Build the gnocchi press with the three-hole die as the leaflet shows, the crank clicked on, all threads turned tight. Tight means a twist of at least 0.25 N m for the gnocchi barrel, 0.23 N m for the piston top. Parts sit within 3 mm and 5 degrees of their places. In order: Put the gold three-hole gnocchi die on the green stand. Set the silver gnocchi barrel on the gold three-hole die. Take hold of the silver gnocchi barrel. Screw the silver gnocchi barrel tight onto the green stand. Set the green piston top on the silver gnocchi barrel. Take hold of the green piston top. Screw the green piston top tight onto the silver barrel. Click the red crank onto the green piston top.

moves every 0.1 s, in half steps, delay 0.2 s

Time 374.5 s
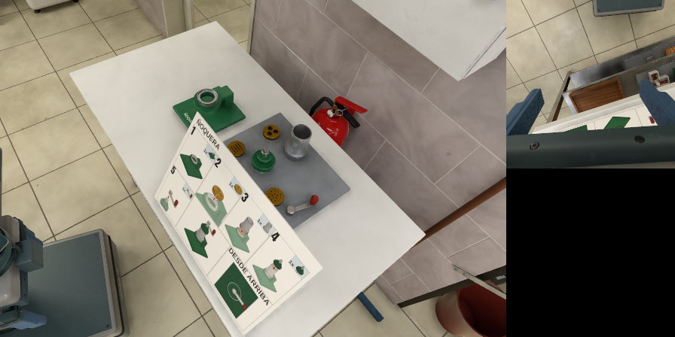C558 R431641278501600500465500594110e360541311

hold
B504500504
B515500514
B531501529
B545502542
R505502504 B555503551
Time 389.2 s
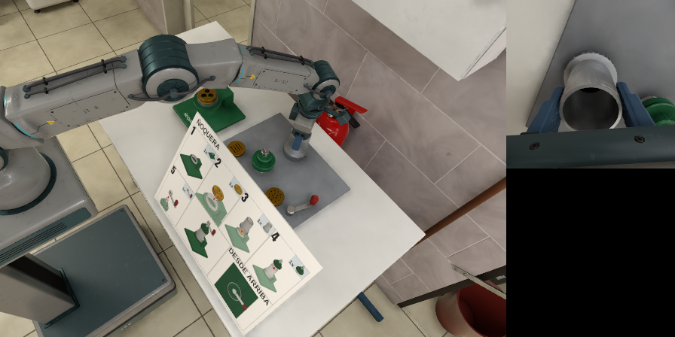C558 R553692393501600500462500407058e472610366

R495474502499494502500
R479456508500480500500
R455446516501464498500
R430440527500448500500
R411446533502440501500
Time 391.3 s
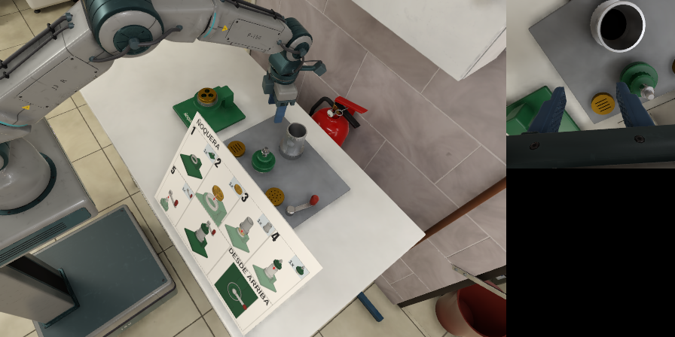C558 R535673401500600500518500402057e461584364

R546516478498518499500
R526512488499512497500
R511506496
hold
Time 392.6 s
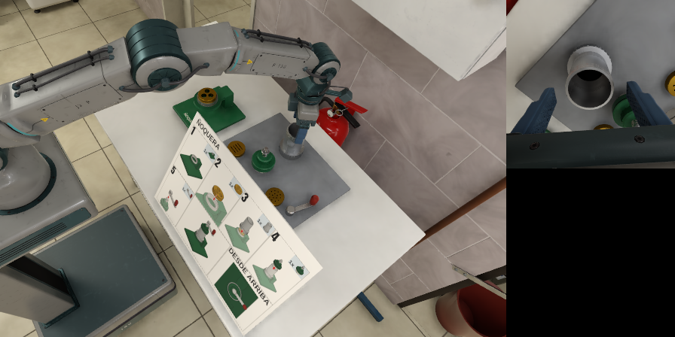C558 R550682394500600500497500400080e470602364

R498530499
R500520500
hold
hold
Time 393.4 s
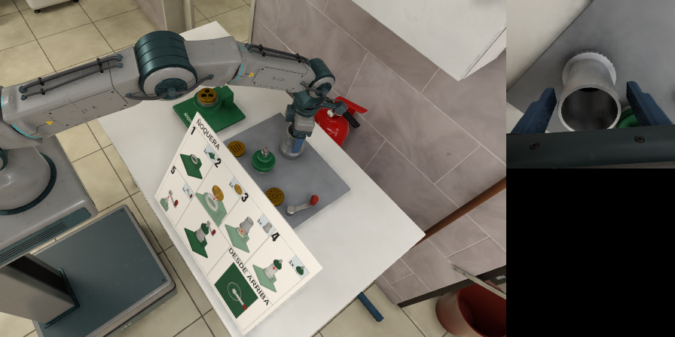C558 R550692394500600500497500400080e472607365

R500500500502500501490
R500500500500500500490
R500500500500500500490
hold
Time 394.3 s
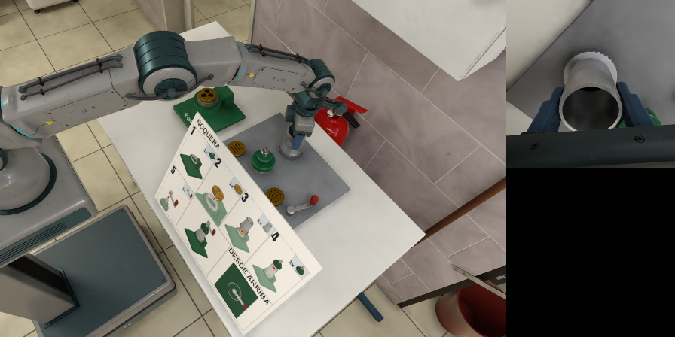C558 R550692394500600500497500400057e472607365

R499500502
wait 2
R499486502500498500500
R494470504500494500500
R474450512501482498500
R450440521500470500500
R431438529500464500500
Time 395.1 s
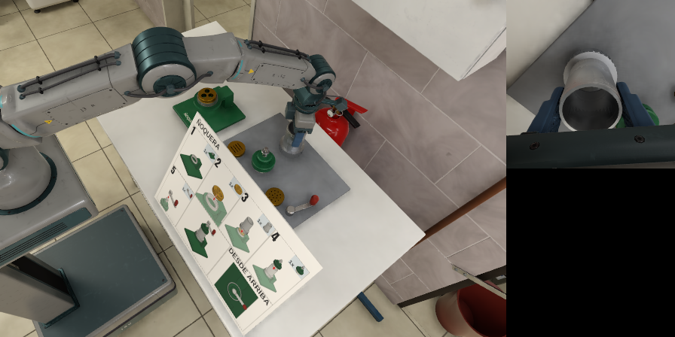C558 R549688395500600500500500400057e471605365

R419448535500462500500
R412456536502462501500
R410460535501462503500e462434478
R410464535501460503500e471448462
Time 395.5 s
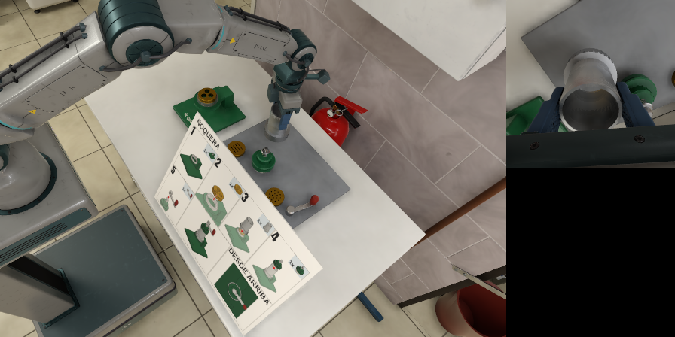C558 R534677401500600500526500403057e463588364

R410466535500460500500e479458457
R410468537500462500500e479462461
R408468536502464501500e480466468
R410474535502470501500e474468481
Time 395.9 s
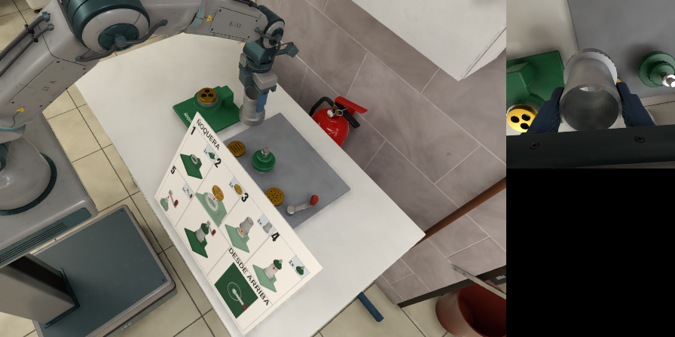C558 R515670409500600500552500415057e456576358

R415478530502478501500e469468496
R433486524499488502500
R457492515
R481498507
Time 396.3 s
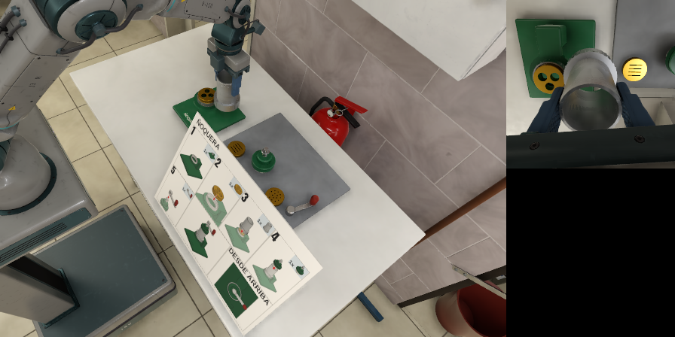C558 R497665416500600500568500427057e451568353

hold
hold
hold
R492500507
R482500516
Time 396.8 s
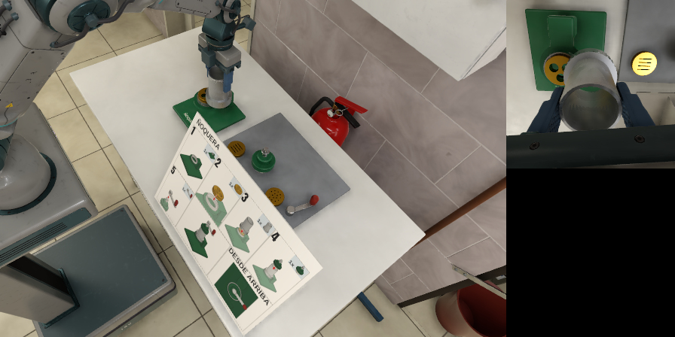C558 R493665417500600500568500427057e448566354

R468504531
R459508540
R463516536
R474520523
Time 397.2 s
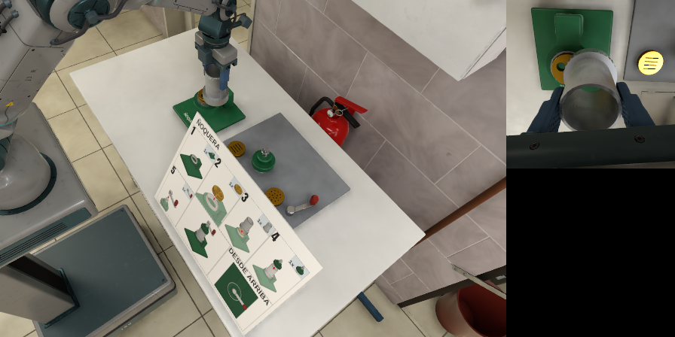C558 R490666420500600500568500427057e448566356

R489518510
R496514503
R500512500
R501512498
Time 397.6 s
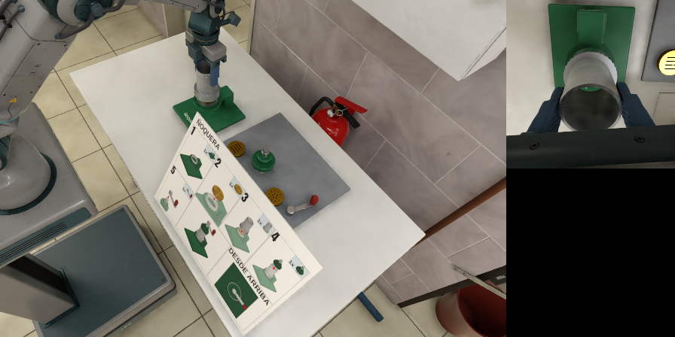C558 R484670426500600500568500427057e447567361

R501512498
R500512500
hold
hold
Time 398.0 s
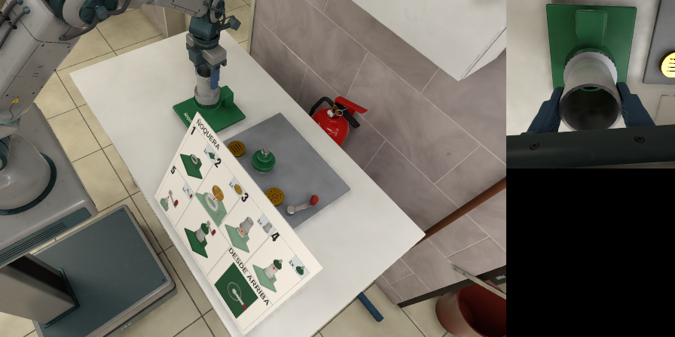C558 R484673426499600501569501427056e449568361

R499504497500500500515
hold
hold
hold
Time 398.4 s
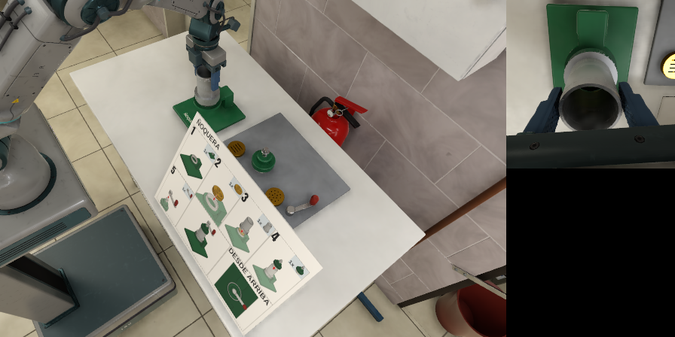C558 R484674426500600500568500427072e449568361

R500498500500498500500
R500498500500490500500
R500498500500482500500
R502498501500478500500
R504496502500478500500e511508490
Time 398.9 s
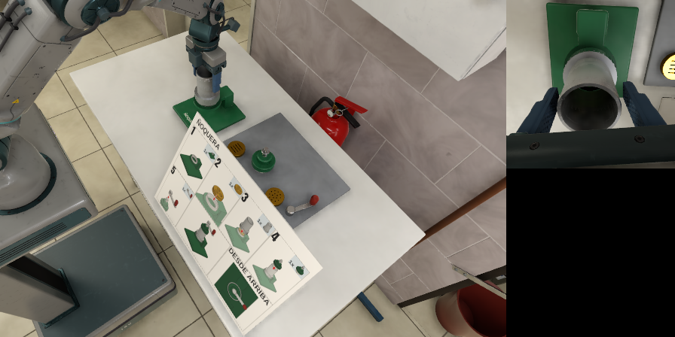C558 R484674426500600500570500429072e449569361

R501496503500486500500
hold
hold
R500500500500500500460
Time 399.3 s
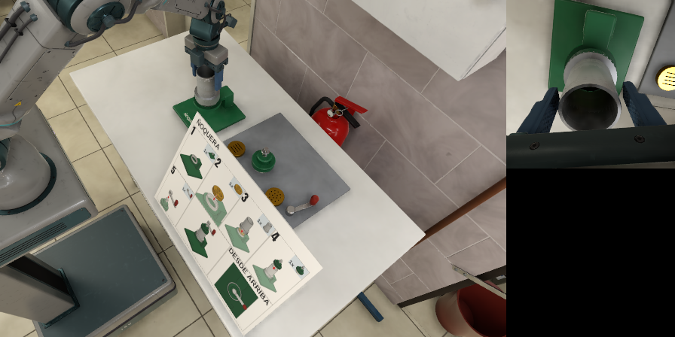C558 R485673426500600500580500439072e451570359

R501500498500500500460
R500500500500500500460
R500500500500500500490
R500500500500504500490
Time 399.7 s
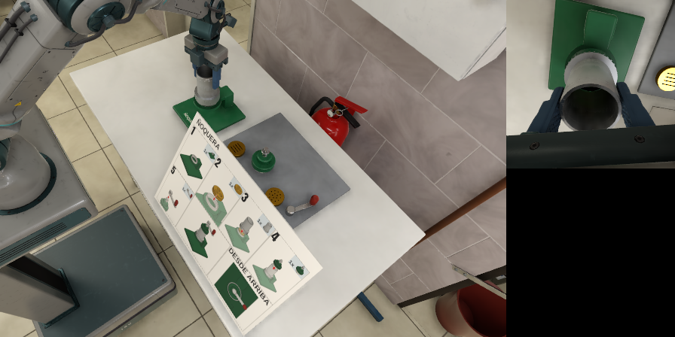C558 R484673426500600500580500440058e451570360

R500500500500524500490
R500502500500550500500
R501502498500578500500
R501502498500596500500
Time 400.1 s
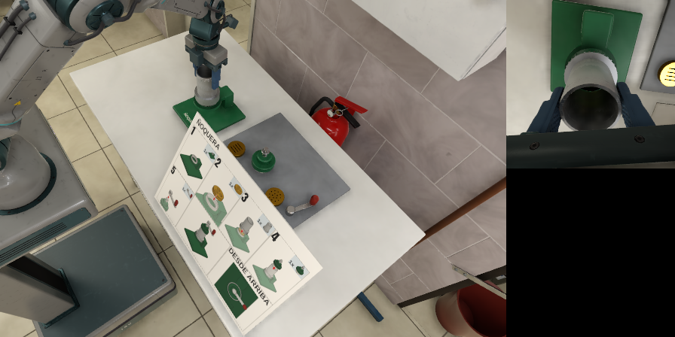C558 R484673426500600500572500431058e450569360

R501502498498606499500
R501502498498608499500
R501502498498608499500
R501502498498608499500
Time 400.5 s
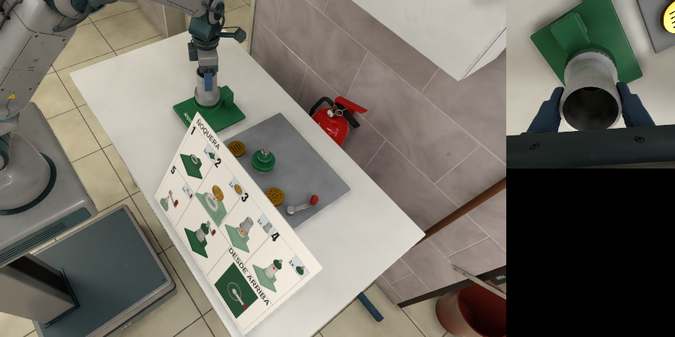C558 R484673426500600501511501401058e446567364

R501502498497610501500
R502502496497610501500
R502502496496608500500
R502502496496608500500
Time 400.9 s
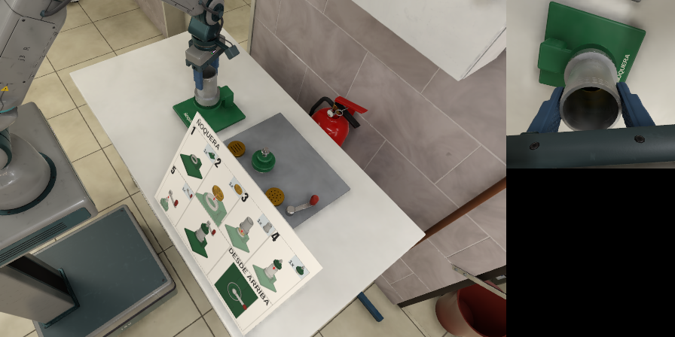C558 R484673426500600501438501422058e441564369

R502502496496608500500
R502502496497608501500
R502502496497608501500
R502502496497610501500
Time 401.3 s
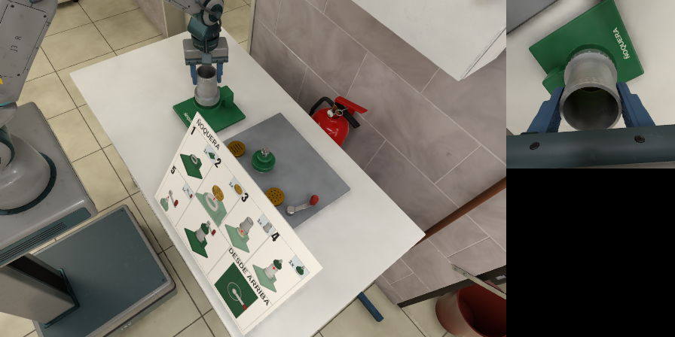C558 R484673427501600501401501489058e436563375

R502502496497610501500
R502502496497608501500
R502502496497608501500
R502502496497608501500
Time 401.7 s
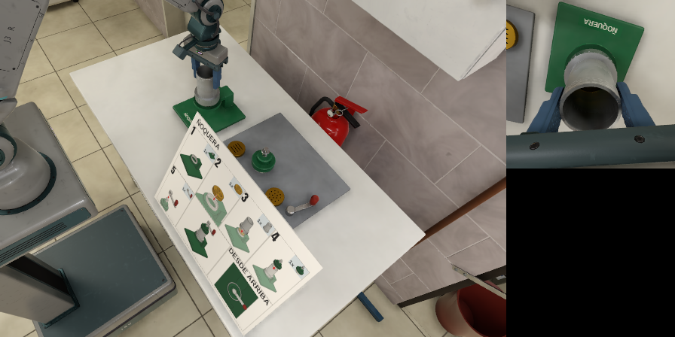C558 R484673427501600501422500563058e431563380

R503502495497608501500
R503502495497610501500
R503502495497610501500
R503502495497608501500
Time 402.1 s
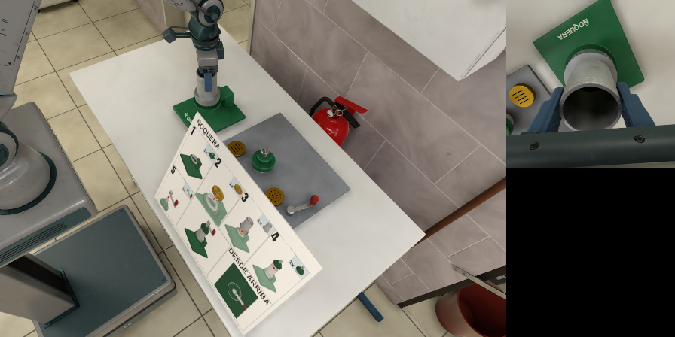C558 R484674427501600501489499599058e426563385

R503502495497608501500
R504502495498608499500
R504502495498608499500
R504502495498610499500
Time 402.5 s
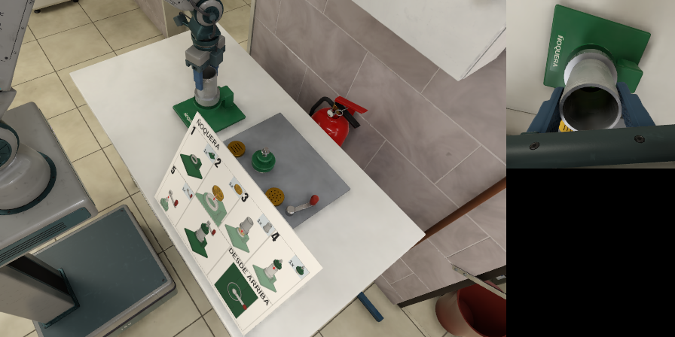C558 R484674427500600501562499578058e422564391

R505502494498610499500
R505502494498608499500
R505502494498608499500
R505502494498606499500
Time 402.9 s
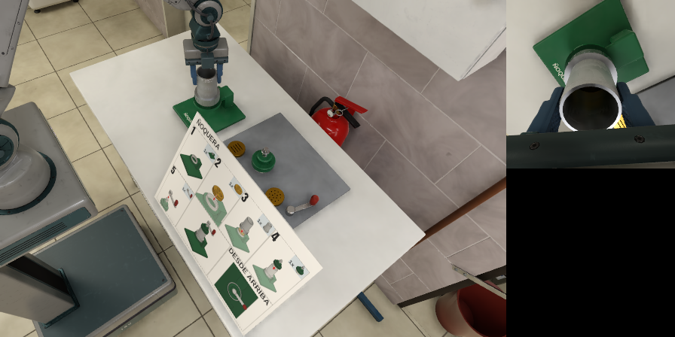C558 R484674427500600501599500511058e418567396

R505502494498590499500
R505502494498568499500
R505502494498538499500
hold
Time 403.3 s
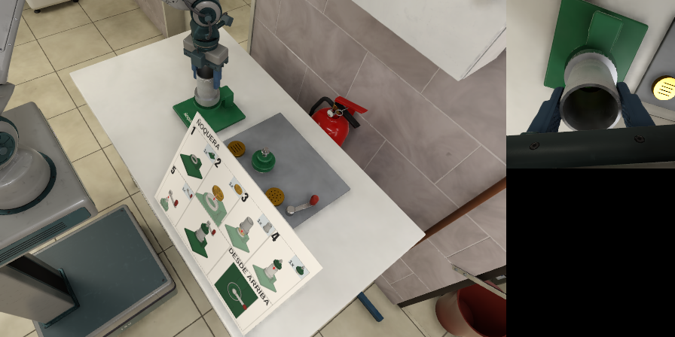C558 R484674427500600501584501445058e413570402

hold
R505502494498500499514
hold
hold
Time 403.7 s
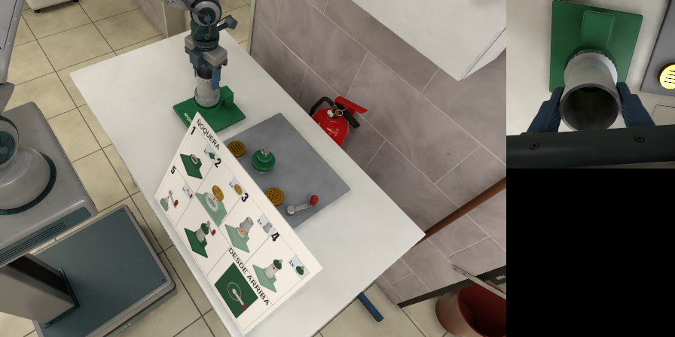C558 R484674427500600501577501436058e412570403

hold
R496500503498494499500
R497500501499474502500
R499500502499450502500
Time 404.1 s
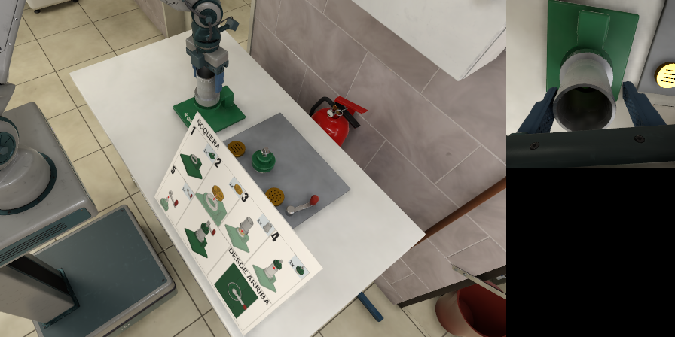C558 R485674426500600501577500436072e413571403

R500498500500422500500
R500500500500402500500
R500500500501394503500
R501500498501392503500
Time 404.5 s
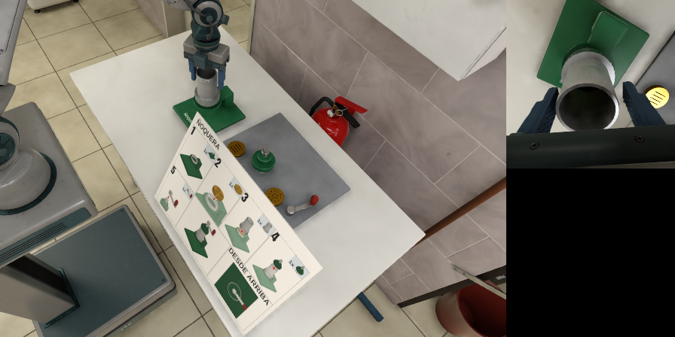C558 R484674426500600500596500474072e414569401

R501500498501392503500
R500498500500392500500
R500500500500392500500
R500500500502392501500
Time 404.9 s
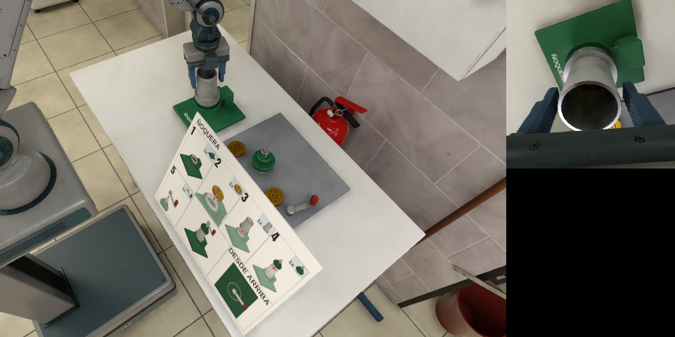C558 R484674426500600500587500549072e419566395

R498500499501392503500
R500500500499392502500
R499500502500392500500
R500500500502392501500
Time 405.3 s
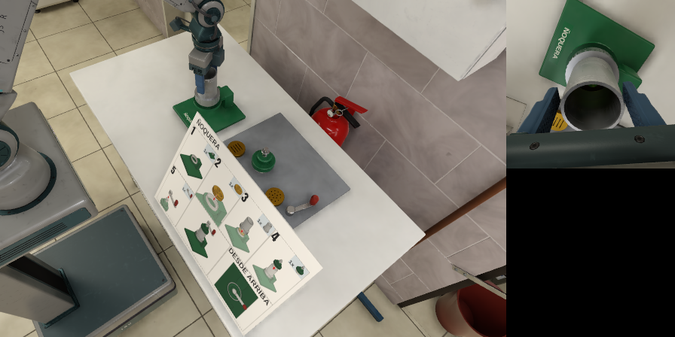C558 R484674426500600500527500596072e424564389

R501498498501392503500
R500500500499392502500
R499500502500392500500
R499500502502392501500
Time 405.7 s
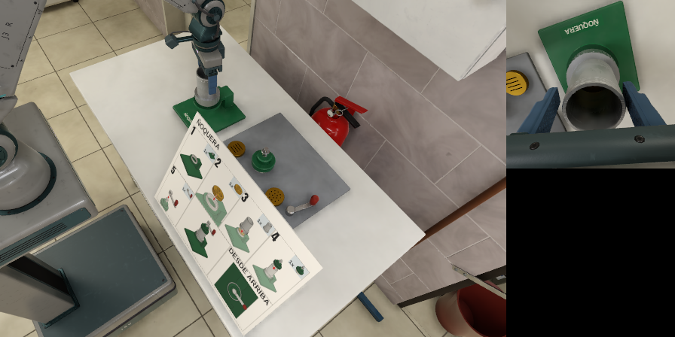C558 R485674426500600500451500587072e429563383

R500500500502392501500
R500500500499392502500
R498500499500390500500
R500500500502392501500
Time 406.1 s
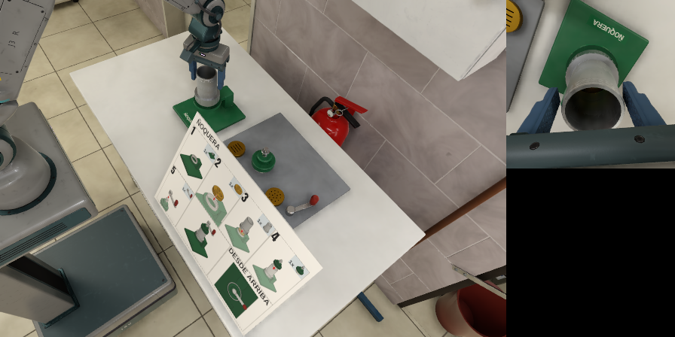C558 R485674426500600500404500527072e433563378

R500500500502392501500
R500500500500392500500
R500500500500392500500e518504480
R500500500502392501500
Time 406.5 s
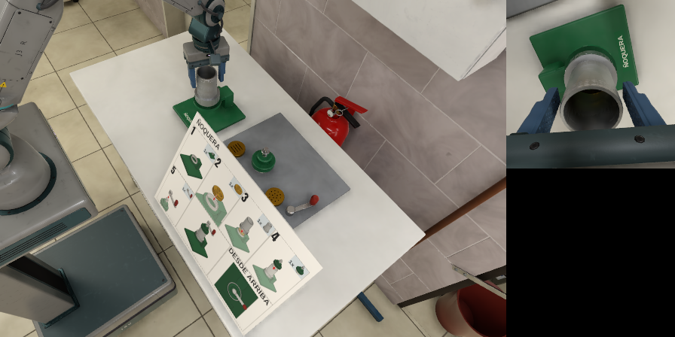C558 R485674426500600500413500451072e438564373

R499500502502392501500
R500500500502392501500
R498498499500392500500
R500500500500392500500
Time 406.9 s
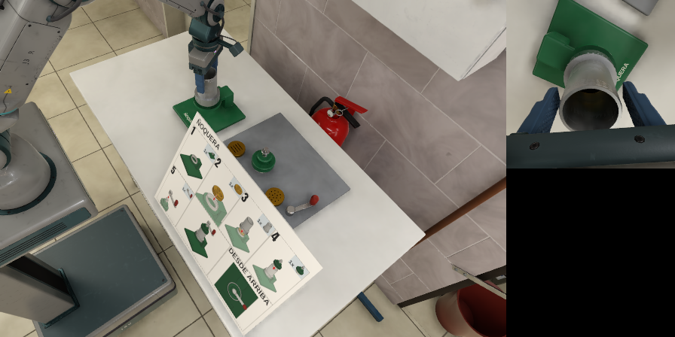C558 R485674426500600500473500404072e443565368

R500500500502390501500
R500500500502394501500
R500500500502412501500
R499500502500434500500
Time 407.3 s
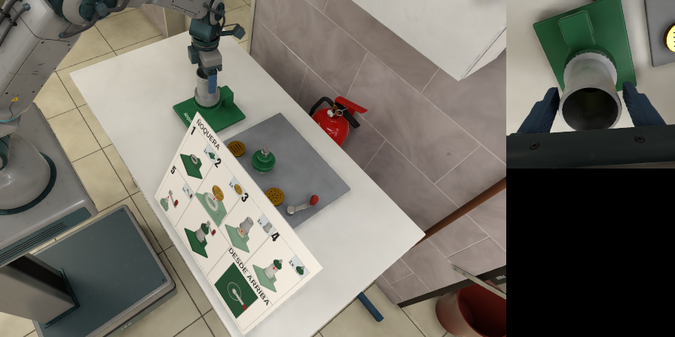C558 R485674426500600500549500413072e448568363

R500500500500462500500
hold
hold
R500500500500502500460
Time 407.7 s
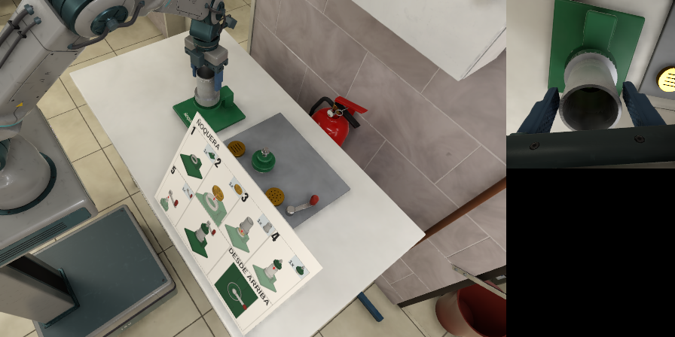C558 R485674426500600500580500440072e452570359

R500500500500500500460
R500500500500500500460
R500500500500500500490
R500500500500504500490
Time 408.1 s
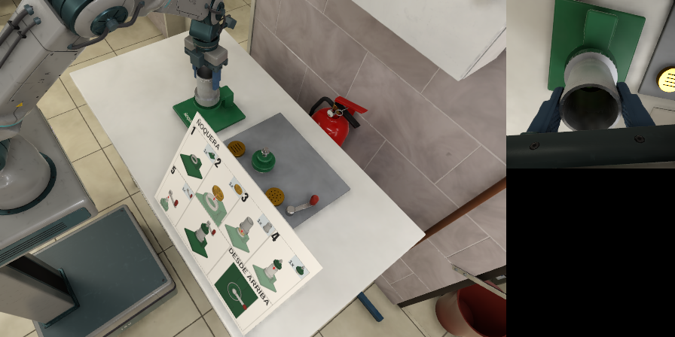C558 R484674426500600500580500440058e452570359

R500500500500524500490
R500500500500550500500
R500500500500578500500
R501500498498598499500
R501500498498606499500
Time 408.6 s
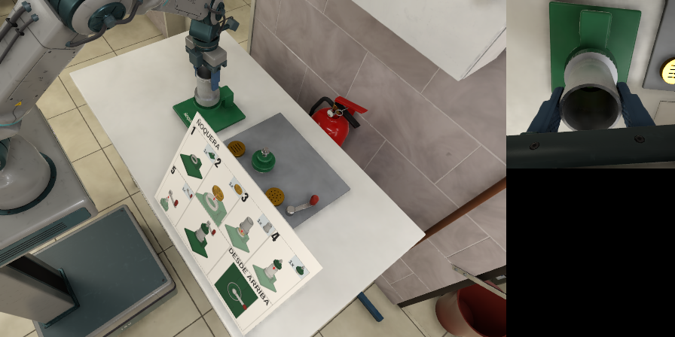C558 R484674426500600500568500427058e450570360

R501500498498608499500
R501500498498608499500
R501500498497610501500
R502500496497610501500
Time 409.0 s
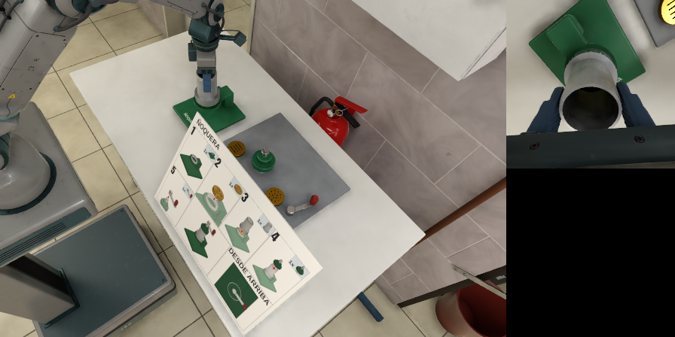C558 R484674426500600501502501400058e445567365

R502500496497608501500
R502500496497608501500
R502500496496608500500
R502500496496608500500
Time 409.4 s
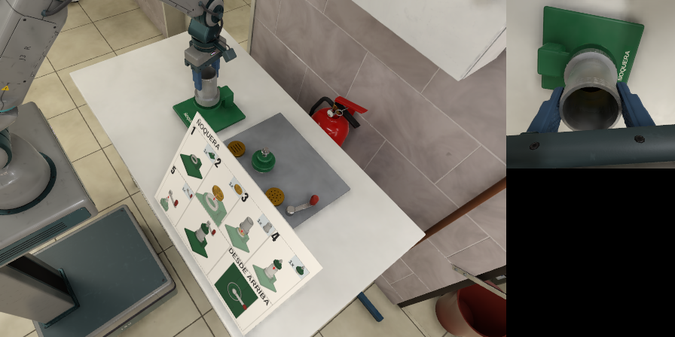C558 R484674427500600501430501428058e440564370

R502500496497608501500
R502500496497608501500
R502500496497610501500
R502500496497610501500
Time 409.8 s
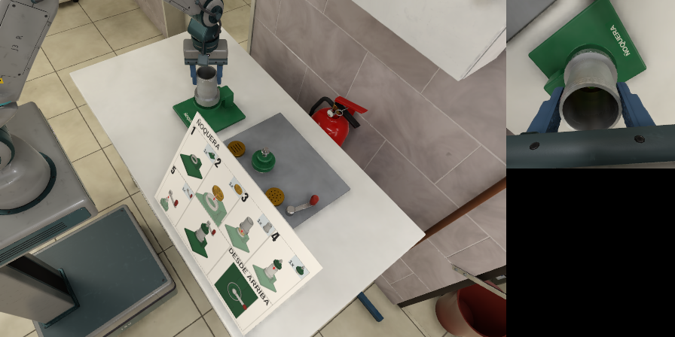C558 R484674427501600501400501499058e435563376

R503500495497608501500
R503500495497608501500
R503500495497608501500
R503500495497608501500
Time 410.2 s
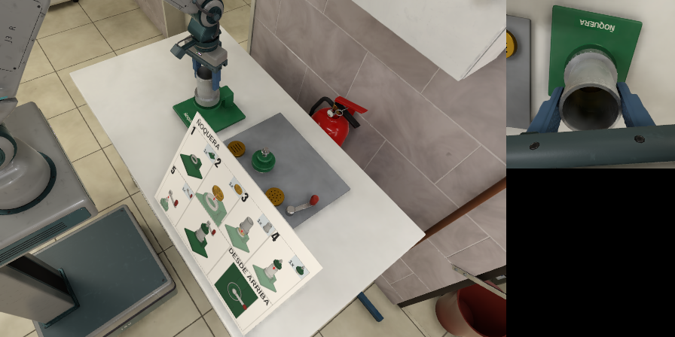C558 R484674427501600501428500570058e431563381

R503500495497610501500
R503500495497610501500
R503500495497608501500
R503500495498608499500
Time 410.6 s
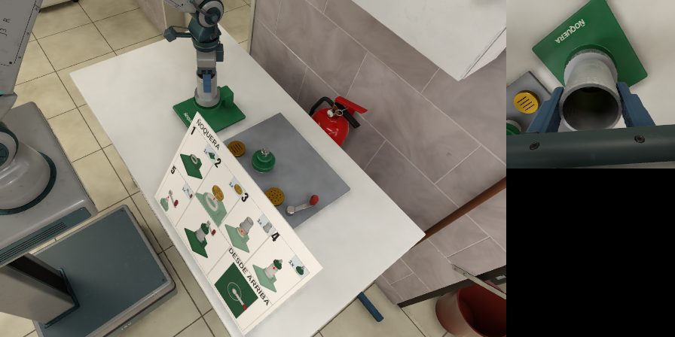C558 R484675427500600501499499600058e426564387

R503500495498608499500
R503500495498610499500
R504498495498610499500
R504498495498608499500
